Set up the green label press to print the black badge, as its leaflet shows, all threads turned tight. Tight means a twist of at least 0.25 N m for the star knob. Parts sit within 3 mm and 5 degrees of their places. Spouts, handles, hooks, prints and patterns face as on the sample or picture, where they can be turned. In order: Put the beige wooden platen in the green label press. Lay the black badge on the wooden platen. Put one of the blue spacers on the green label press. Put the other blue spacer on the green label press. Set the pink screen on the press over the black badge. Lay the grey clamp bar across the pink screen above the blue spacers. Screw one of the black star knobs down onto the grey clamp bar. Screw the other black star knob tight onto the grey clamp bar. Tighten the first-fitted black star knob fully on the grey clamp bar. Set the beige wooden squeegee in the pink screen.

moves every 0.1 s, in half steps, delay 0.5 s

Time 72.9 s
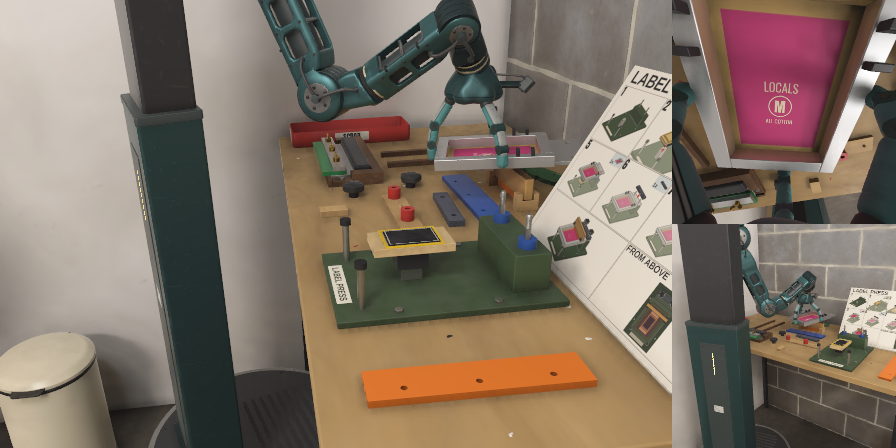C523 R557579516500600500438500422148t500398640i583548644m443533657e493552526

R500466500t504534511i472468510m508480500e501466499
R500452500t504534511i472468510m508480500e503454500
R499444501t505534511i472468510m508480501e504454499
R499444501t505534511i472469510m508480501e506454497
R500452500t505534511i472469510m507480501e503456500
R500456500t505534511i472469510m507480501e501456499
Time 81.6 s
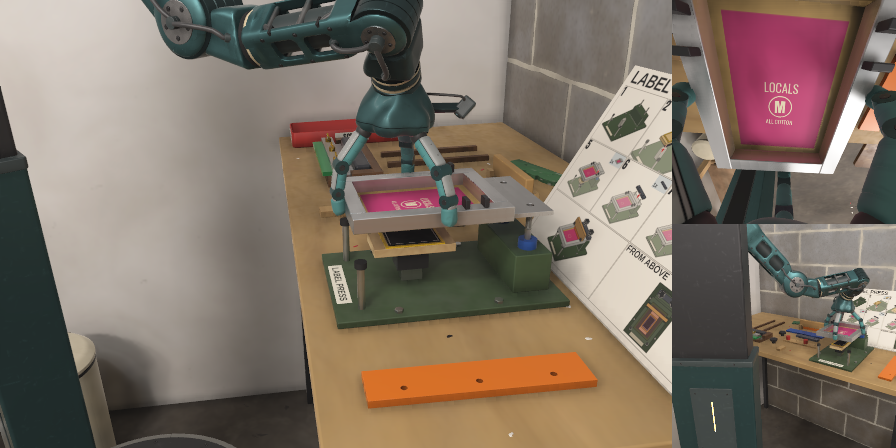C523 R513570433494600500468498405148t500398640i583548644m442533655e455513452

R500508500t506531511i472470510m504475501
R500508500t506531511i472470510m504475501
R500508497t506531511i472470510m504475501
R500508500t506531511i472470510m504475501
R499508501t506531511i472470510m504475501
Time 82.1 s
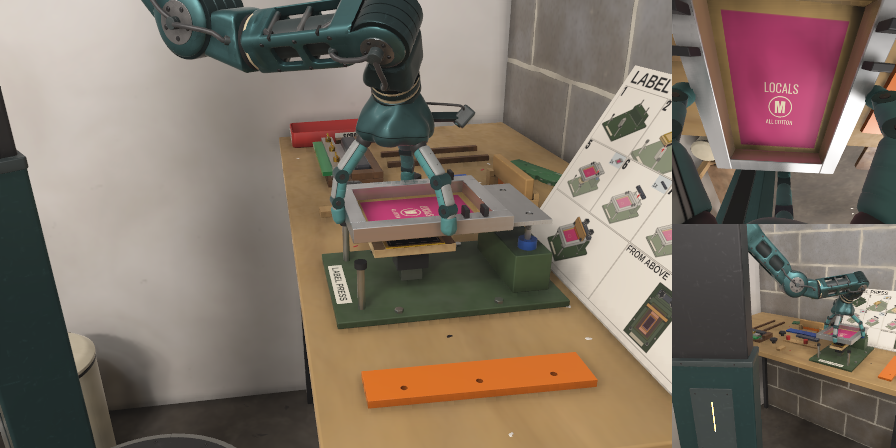C523 R513573433494600500468498405148t500398640i583548644m442533655e455513452

R497508503t506531511i472470510m505475501
R497508503t506531511i472470510m505475501
R497508503t506531511i472470510m504475501
R497510500t506531511i471470511m504475501
R499510501t506531511i471470511m504475501
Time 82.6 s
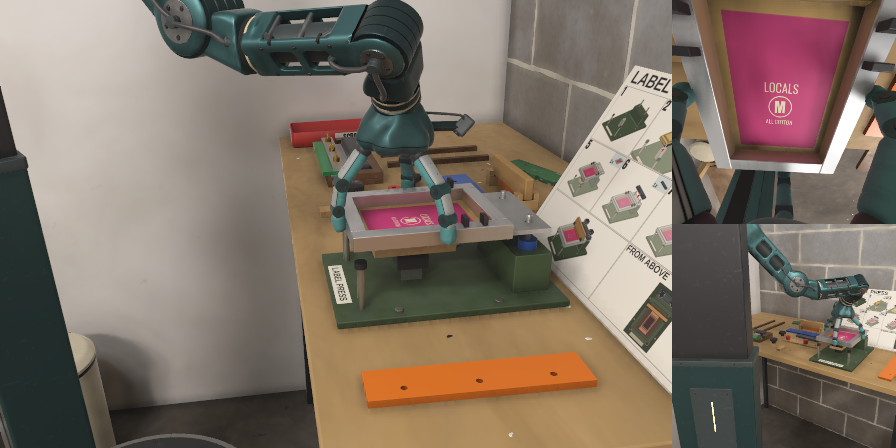C523 R513576433494600500468498405148t500398640i583548644m442533655e455512451

R500510500t506531511i471470511m504475501
R501506499t506531511i471470511m504475501
Rt506530510i471470510m504475501
R500500500t506530510i471470510m504475501
Rt506530510i471470510m504475501
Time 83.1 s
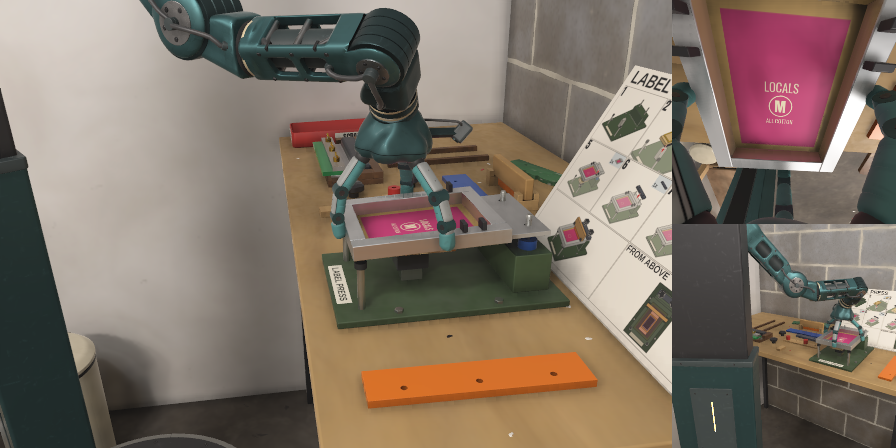C523 R513578433495600500467498406148t500398640i583548644m443533655e455513452

Rt506530510i471470510m504475501
R500500500500500500500t503514507i484487508m504489502
Rt500499500i500500501m501500500
R500498500i501500500m499500500
Rt500499500i501501499m499501500
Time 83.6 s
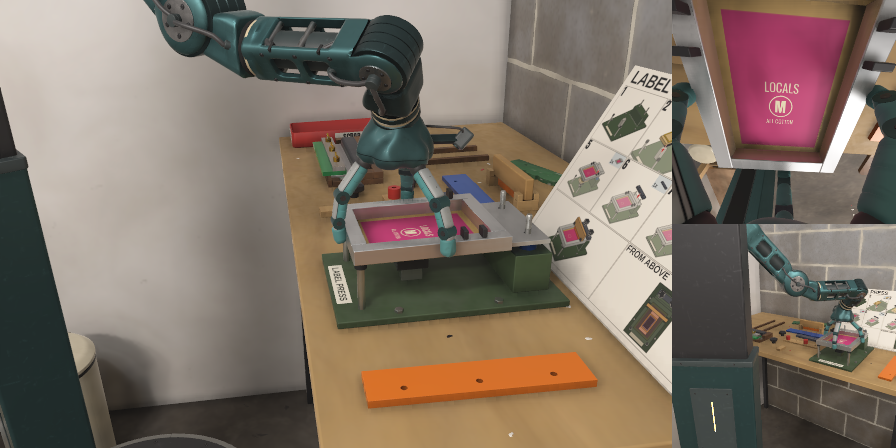C523 R513580433494600499468497405148t500398641i583548643m443533655e456512451

R500498500t500499500i501501499m498501500
Rt500499499i502501499m497501500
Rt500498497i507504496m486508496
Ri507504496m475514488
R500494500t500496496i506503497m472516485
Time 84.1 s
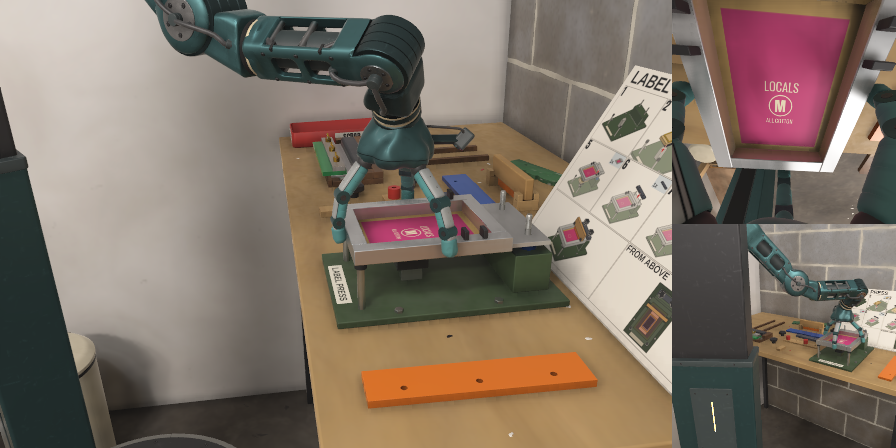C523 R513579433493600499468497405148t500396640i586549643m441534655e456512451

R499484501t500496496i503502498m477513486
R497472506499498493500t500498498
R493462513497494483500
R483460534496490476500t500501501m498501498
R467466564493488470500
R458478588493488467500
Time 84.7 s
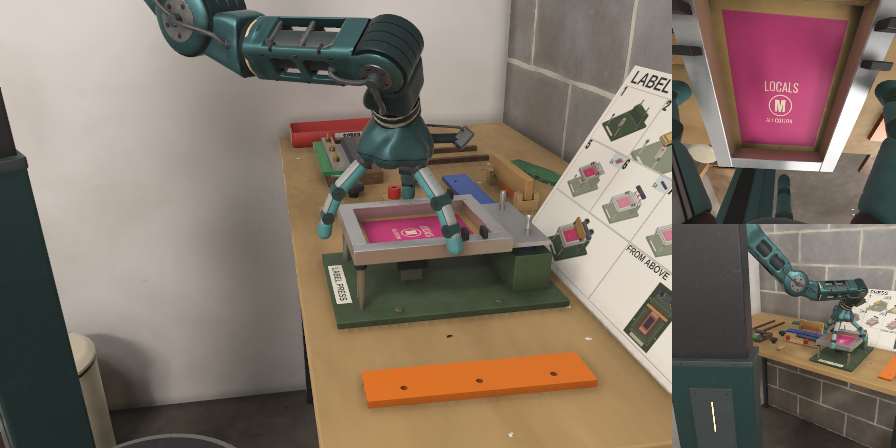C523 R513579433494600499468497405148t500393636i593554638m419547647e456512451

R451488600493488465500
R449494605493486467500
R449500607496486473500
R452502605500486480500
R455502599504486487500
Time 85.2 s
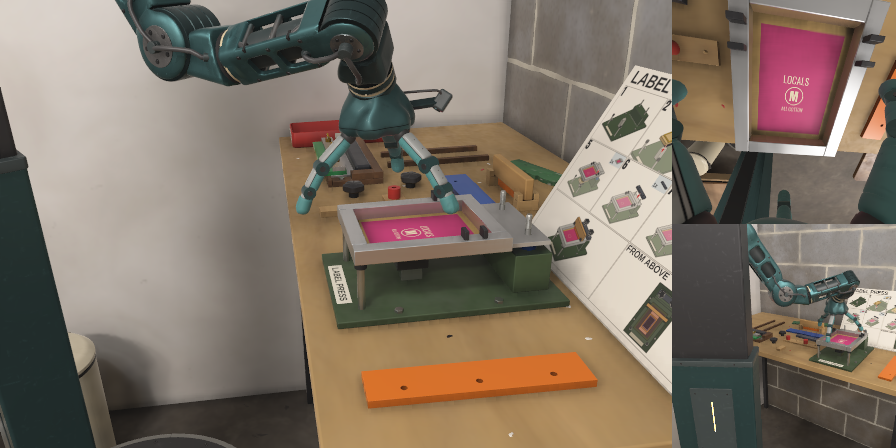C523 R511570440510599496473499404148t500391635i594555637m406554638e444522459

R462502589504486493500
R469502574503488497500
R475502554501488496500
R483502534500488497500
R492500520500490497500
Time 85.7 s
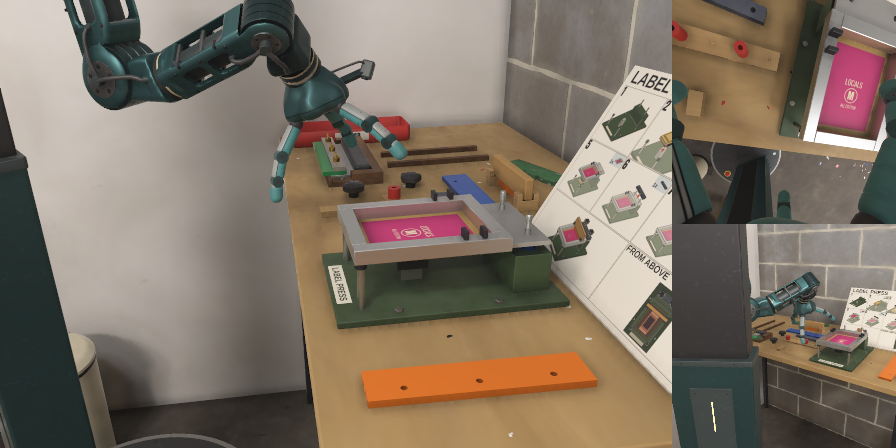C523 R498569466536593495484501401148t500391635i594555637m406554637e416533477

R499500507500494500500
hold
R501500499
hold
B504500496
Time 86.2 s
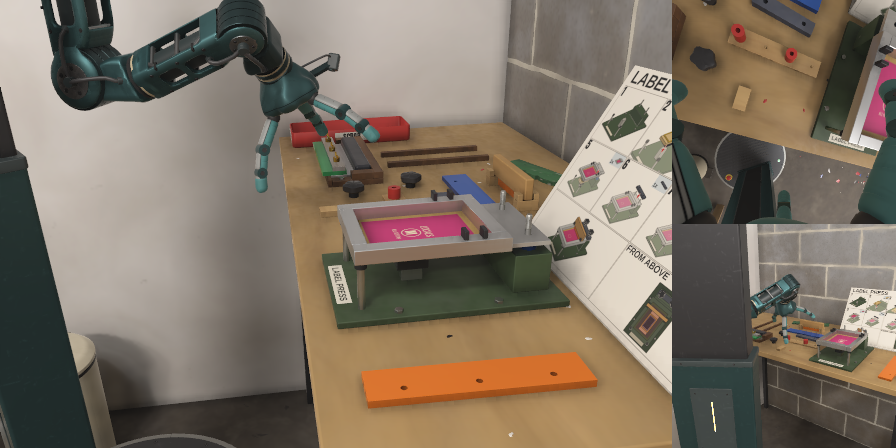C523 R490569483541591501496502400148t500391635i594555637m406554637e404534482

B514500486
B529499471
B543498455
R510504504 B554497444
B560497439
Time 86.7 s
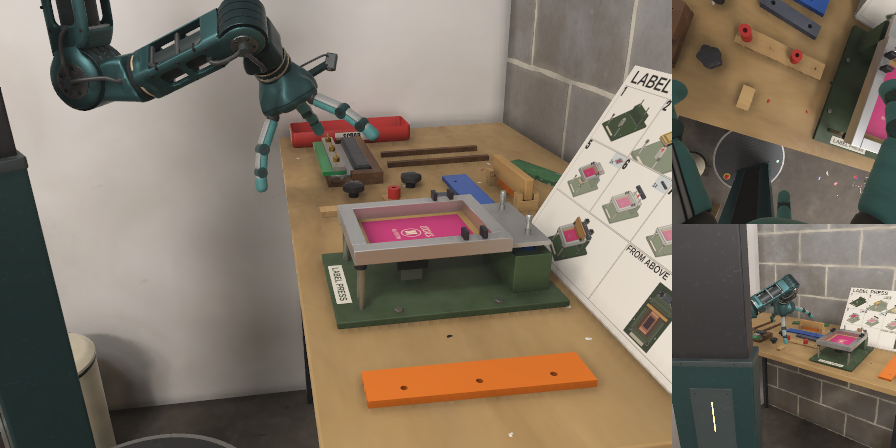C523 R490569484541591502498502400148t500391635i594555637m406554637e404534482

B562496438
R500500497 B559496440
B552497447
B541498461
B527499474
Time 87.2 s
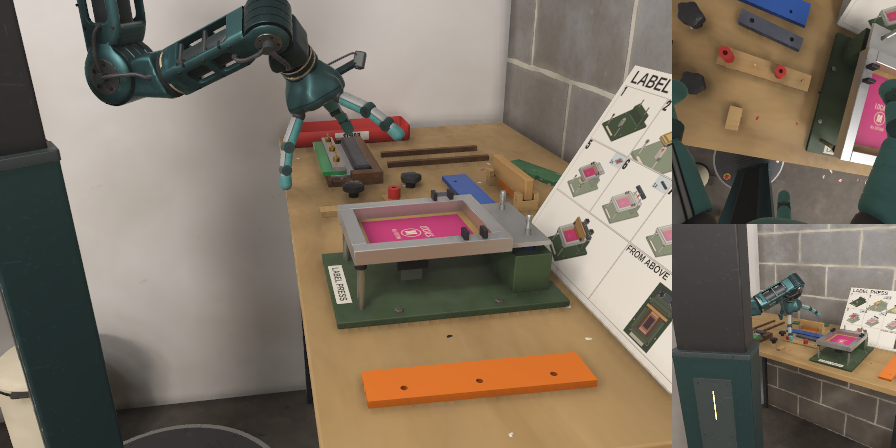C523 R503569482541591497487503401148t500391635i594555637m406554637e419534490

R494498500 B512499489
hold
hold
hold
hold
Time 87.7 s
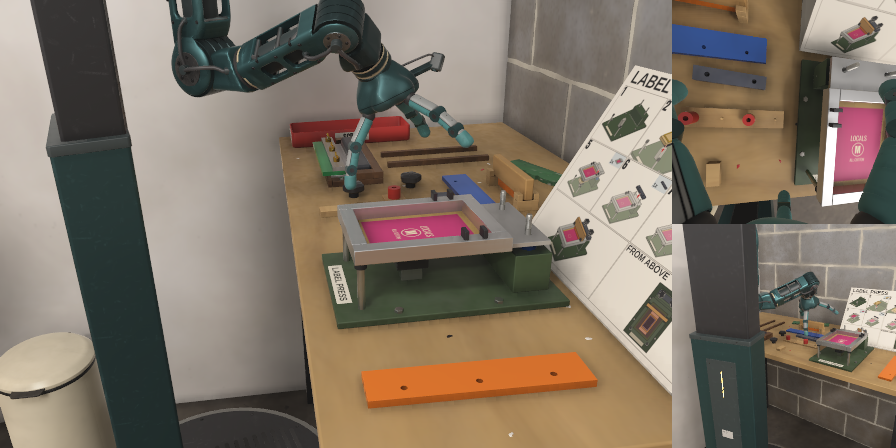C523 R529569475539592489468502405148t500391635i594555637m406554637e446534500

hold
R510504510501502504500t500503503i497498502m503498502 B500500500
R514506520506504508500t500509507i492495505m508495505
R524512538508506508500t500512510i489494508m511494508
R537518557510506507500t500511509i490494508m510494508
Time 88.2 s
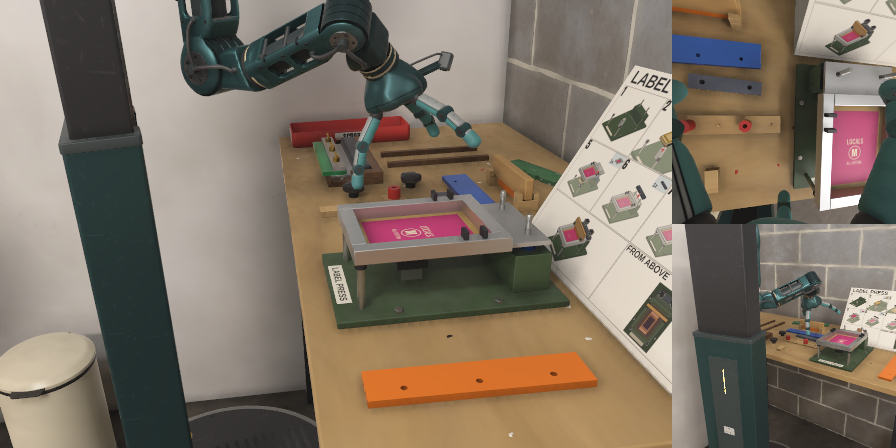C523 R530569475539591488466503406148t500391635i594555637m406554637e449534500

R551526574510506510500t500510507i491495507m510494507
R558534581511504514500t500510506i489494508m511493508
R555546578511504523500t500510506i488493506m511494506
R547554564510506533500t500508504i488493504m510494504
R531558542507506535500t500507502i489494502m510494502
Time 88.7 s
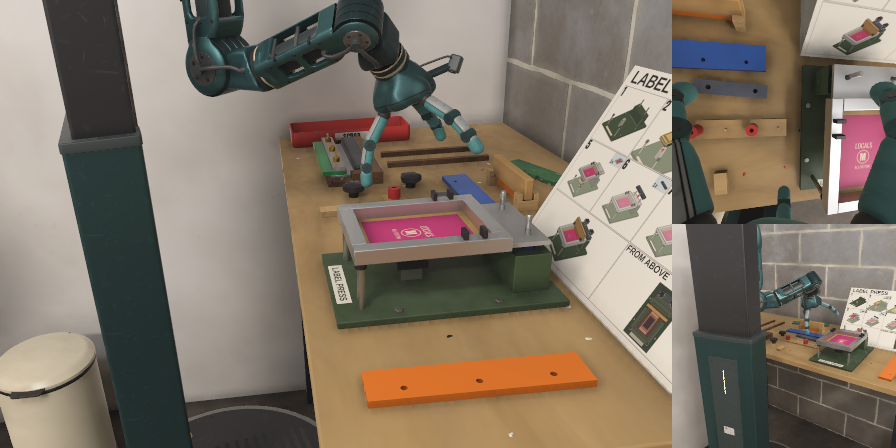C523 R533570479534593490463504407148t500399642i588551642m413551642e451534499

R518556524506506534500t500507500i490494500m510494500
R508544511506506525500t500506500i490494500m510494500
R504528501504504516500t500506500i491495500m509495500
R500514500503502508500t500510500i490494500m510494500
Rt500510500i490494500m510494500
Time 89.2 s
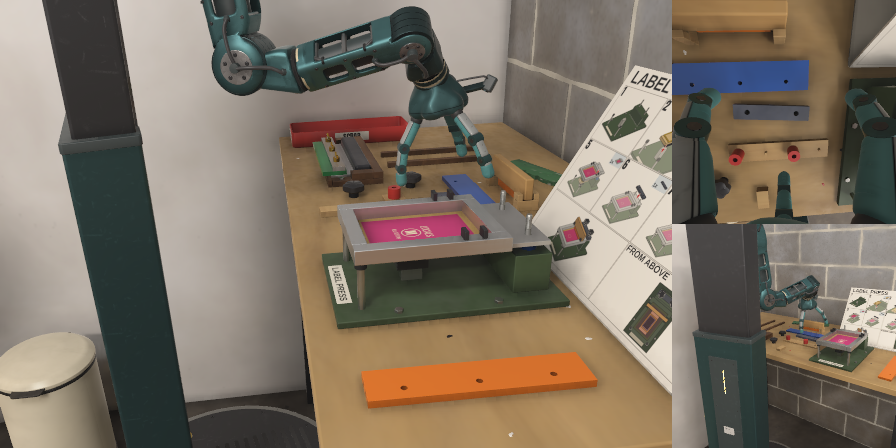C523 R545581498517599497458504409148t500415652i571541652m428541652e464533496

Rt500509500i490494500m510494500
Rt500508500i490494500m510494500
Rt500509500i490494500m510494500
Rt500509500i490494500m510494500
Rt500510500i491495500m510494500
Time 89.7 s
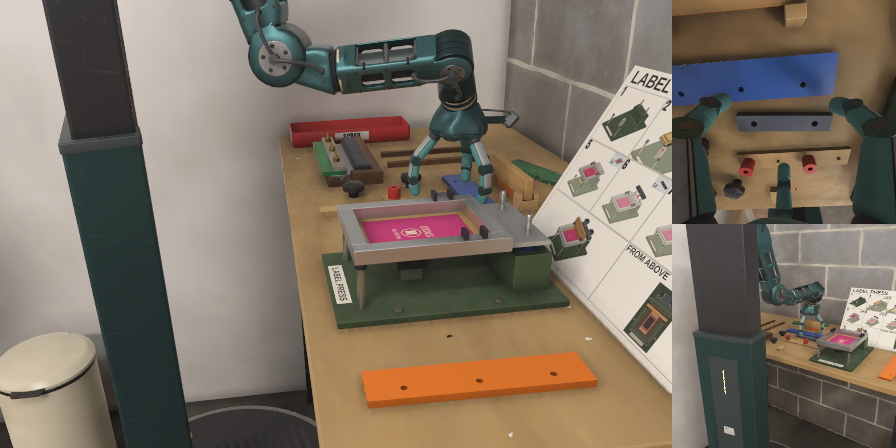C523 R547591501496600500454498411119t500427653i556532653m444533653e476530495

Rt500510500i496497500m504497500
Rt500509500i496498500m504498500
Rt500511500
Rt500503500i494497499m506497499
Rt500513497i482490494m518490494
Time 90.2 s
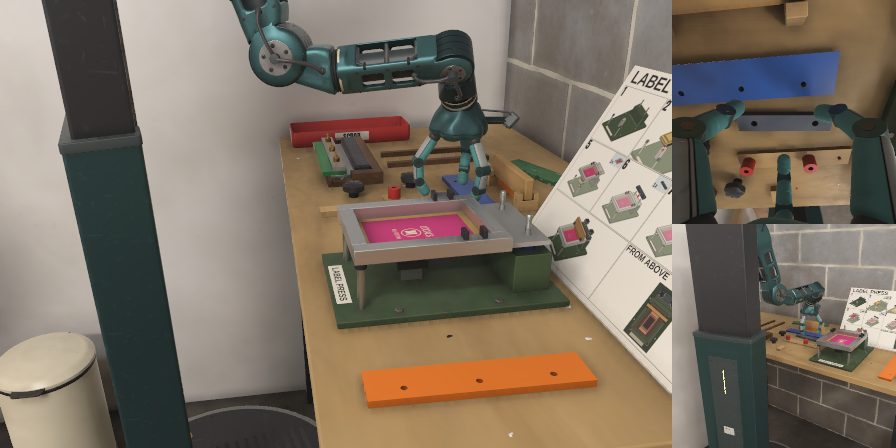C523 R547591501496600500454498411085t500442653i541523653m459524653e476530495

Rt500504500i501500500m500500499
R499502499t500509499i495497499m505497499
R499504499t500498501i509505503m491505503
R499510499499500499500
R499516499
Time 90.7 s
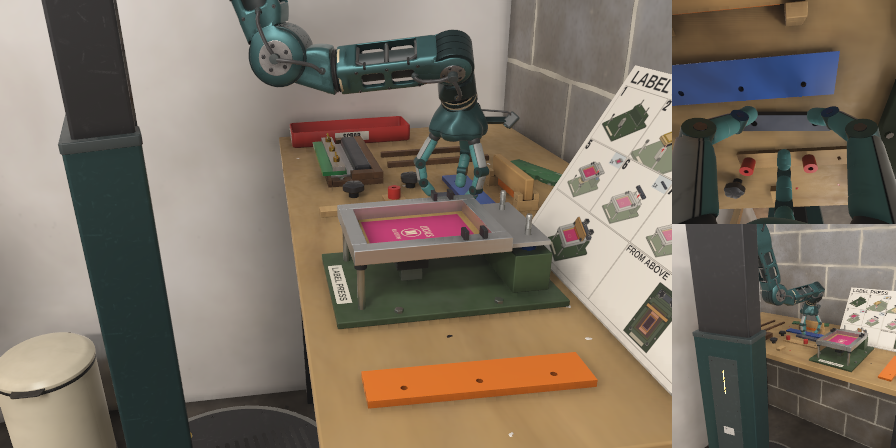C523 R547591501496600500454498411065t500456653i534519653m466520653e476530495

R497522500
R500524500i501501500
R500520500
R501516501
R500512500
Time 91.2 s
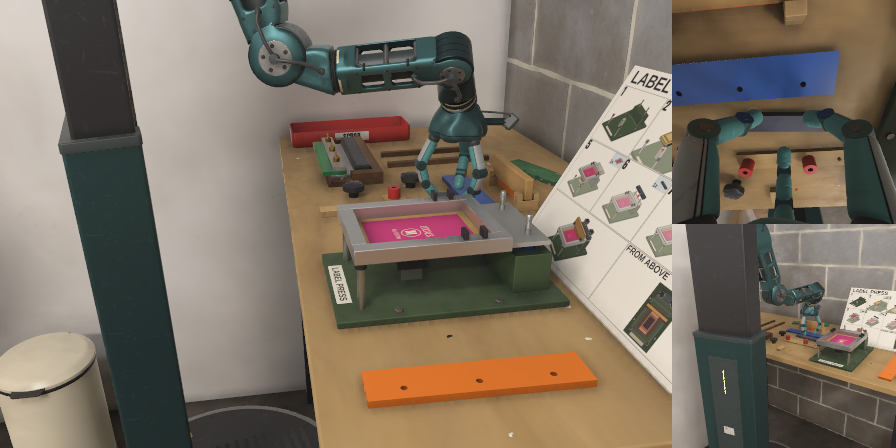C523 R547592501496600499454498411059t500461652i532519653m468519652e476530495

hold
R500502500
hold
hold
hold
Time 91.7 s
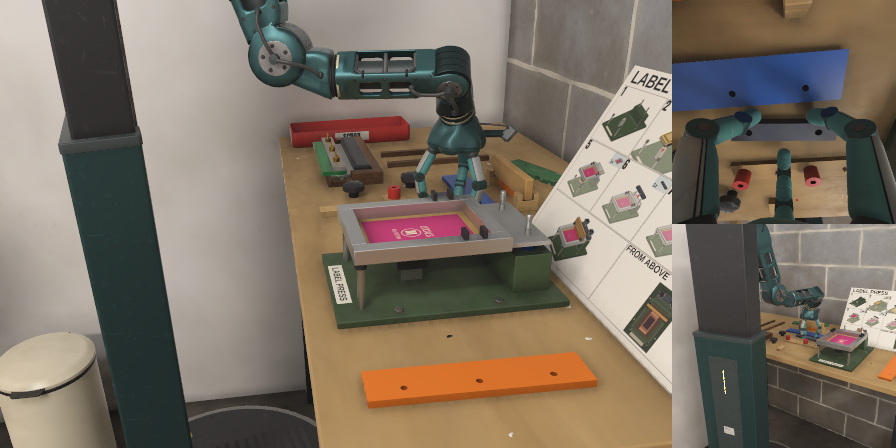C523 R547597501496600499454498411062t500461652i534520653m466519653e476530495

Rm509495501
Rm513493499
Rm517490495
Rm517490493
Rm516491492
Rm516491491
Rt500501500m516491491
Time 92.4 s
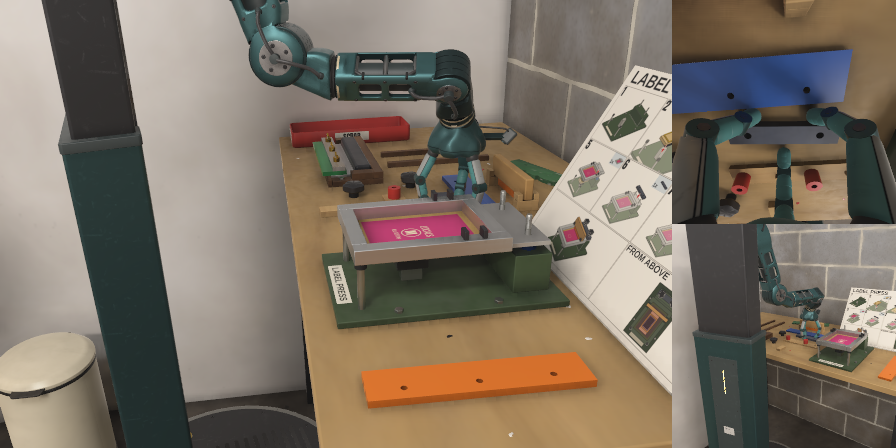C523 R547598501497600499454498411059t500461652i534520653m470517653e476530495

Rm515491490
Rt500502500i498499499
Ri498498499
Ri498498499
hold
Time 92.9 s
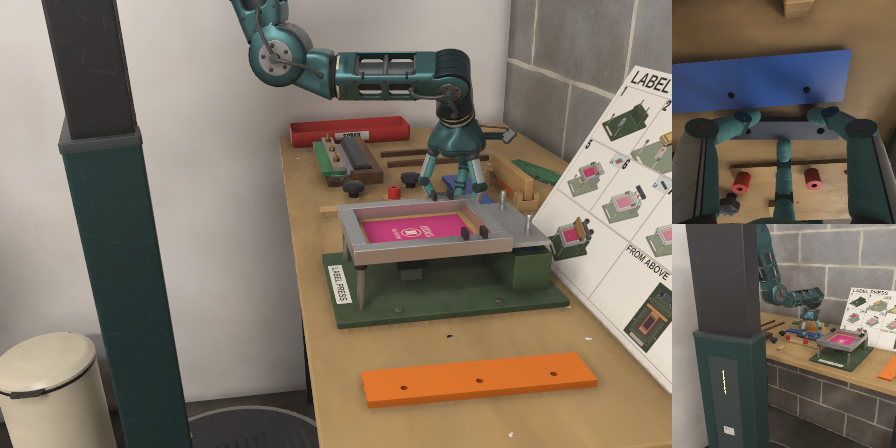C523 R547597501497600499454498411048t500460653i535520653m485509648e476530495

R500500500
R500492500
R501478499500500497500
R500456494501498484500
R499438487500498472500
R499428473497498463500
R501428456496498462500
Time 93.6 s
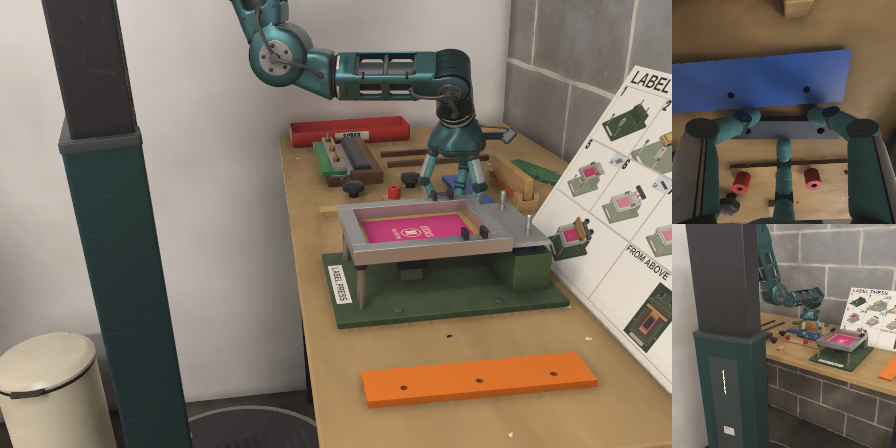C523 R547597501496600500454498411048t500459653i535520652m486508648e476530495

R504434436493496465500
R508442421490498467500
R513452411486500472500
R511460407484500479500
R514464404486500492500
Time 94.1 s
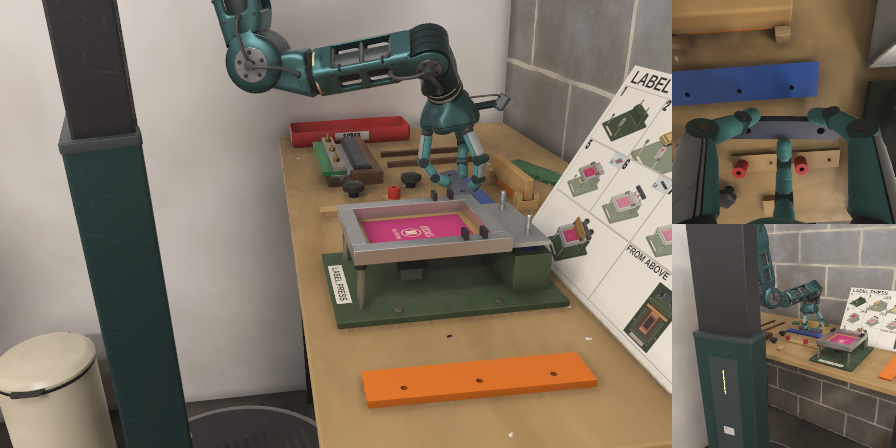C523 R548584497517599499456507411048t500459653i535520652m485508648e467532496

R516468400490500507500
R518474397494500523500
R520478398500500531500
R518482402504500535500
R517488409507498538500
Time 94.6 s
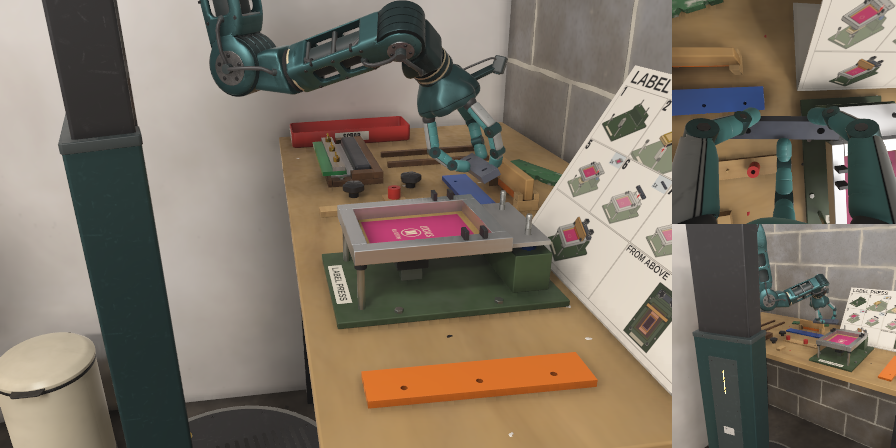C523 R551569473541591490459508409048t500459653i535520652m485508648e463533493

R513500425510498538500
R510510445513498535500
R504516470511500528500
R504514490508500520500
R500510500504500510500
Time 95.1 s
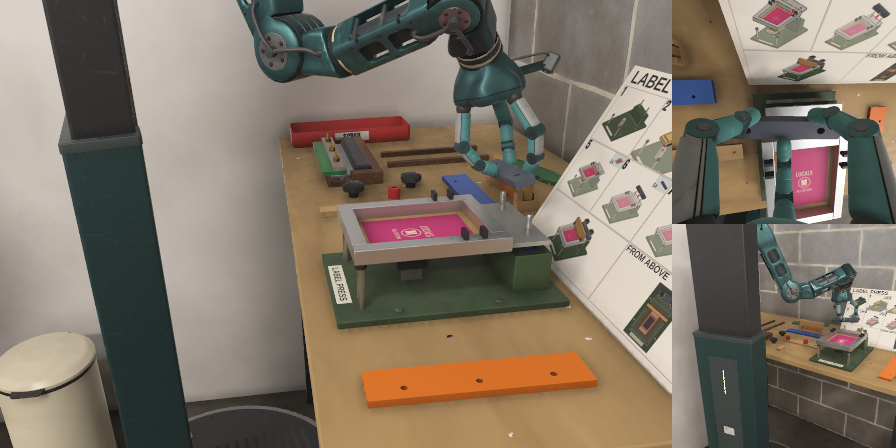C523 R556565447516598490460498409048t500459653i535520652m485508648e487522474

hold
hold
hold
hold
R501504501500500503500
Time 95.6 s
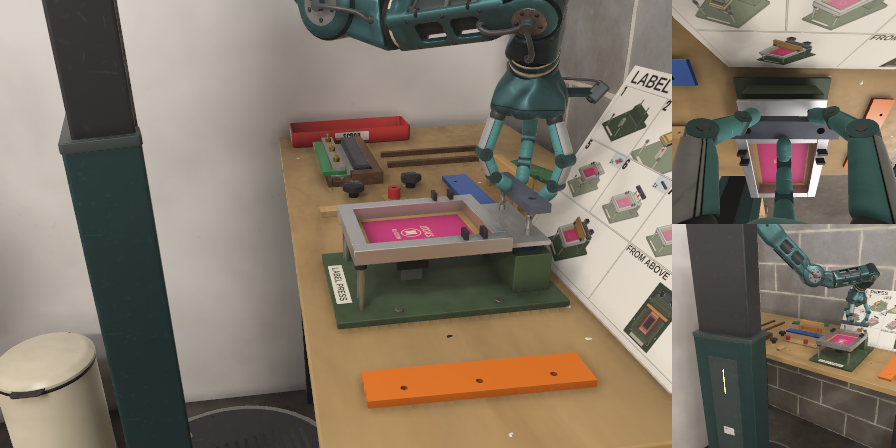C523 R557568440494600499461496408048t500459653i535520652m486508648e500509463

R500506503501500504500
R500508503501500504500
R499510501
R500510500
R499510499
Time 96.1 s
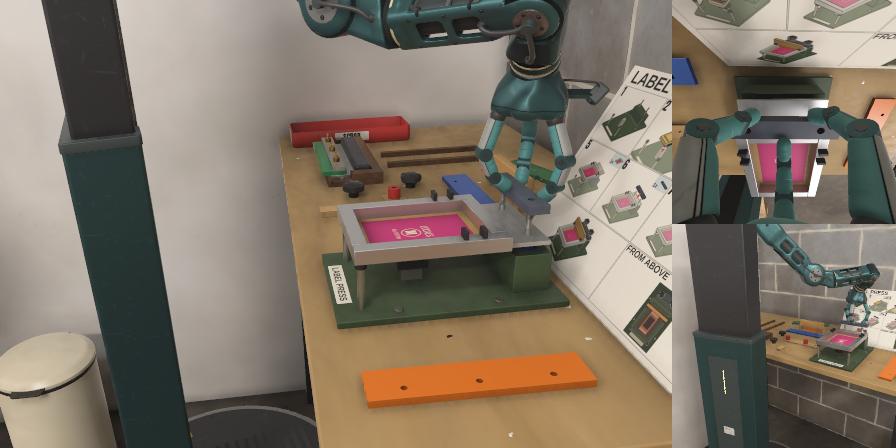C523 R557568440494600499461496408048t500459653i535520652m486508648e500509463

R500512500
R499512501
R500510500
R500510500
R500510500
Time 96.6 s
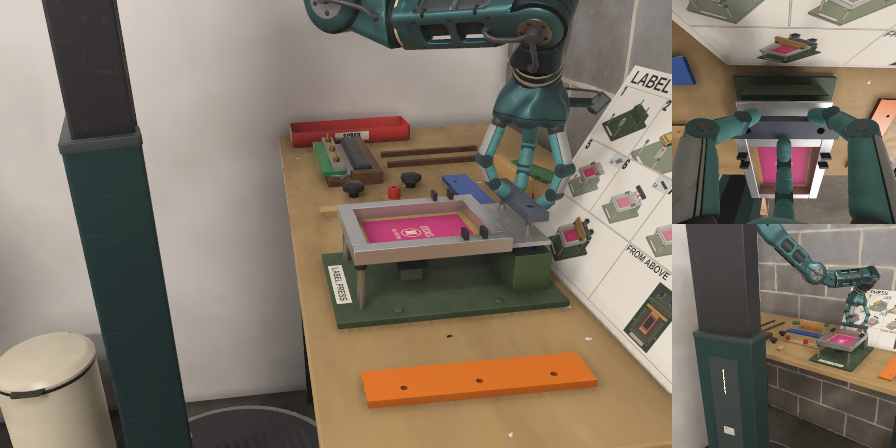C523 R557571440492600499461496408048t500459653i535520652m486508648e501508463

R500510500
R500510500
R500510500
R500510500
R500510500
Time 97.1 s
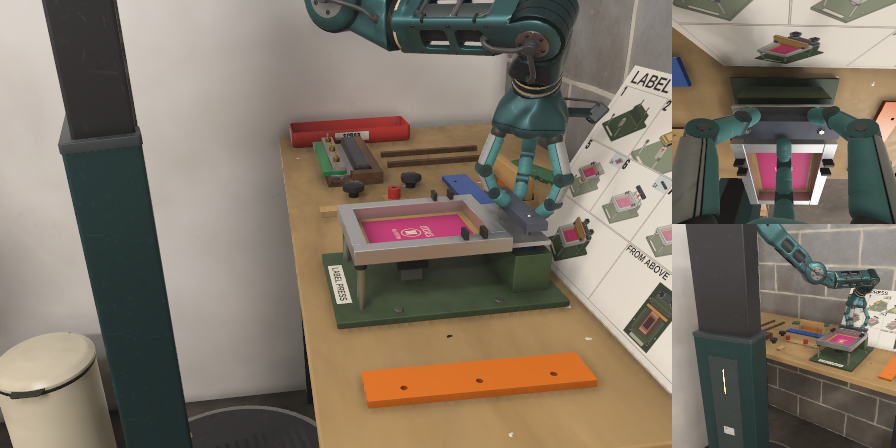C523 R557574440491600499461496408048t500459653i535520652m486508648e502507463

hold
hold
R499502501
hold
R501502501t500503500i498499500m492505505
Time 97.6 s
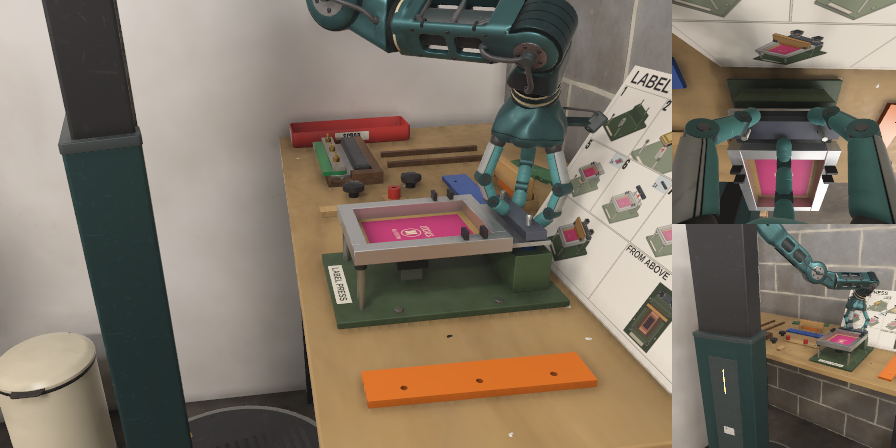C523 R557577440491600499461496408048t500459653i535520652m486508648e502507462

R507502501t500503499m494503504
R513500501t500507498i492495498m500500502
R510502501t500511497i487492496m499501499
R506502500t500502501i498499501m485509503
R503494500i503502502m483510503
R501482501500500497500m483510503
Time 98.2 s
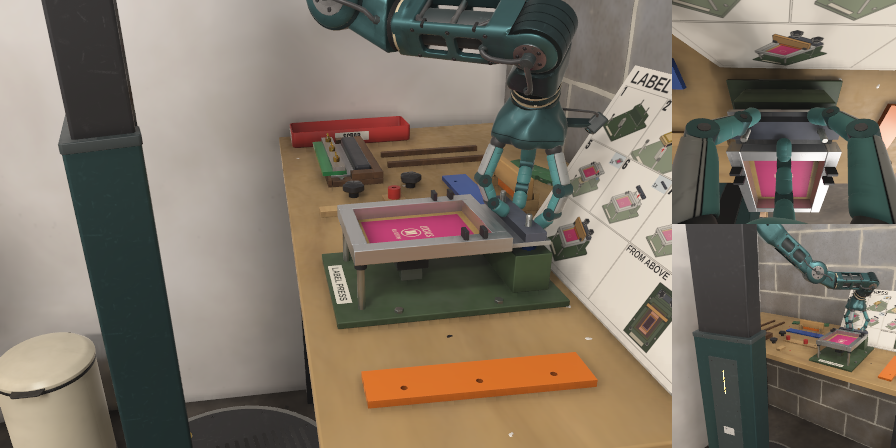C523 R557577440492600499461496408048t500460653i534520652m484509649e502507462

R499468507496500487500t500498500m495503500
R493458516492500480500m502499500
R486460537489502475500
R482466558489502469500m503498500
R475478579489502466500
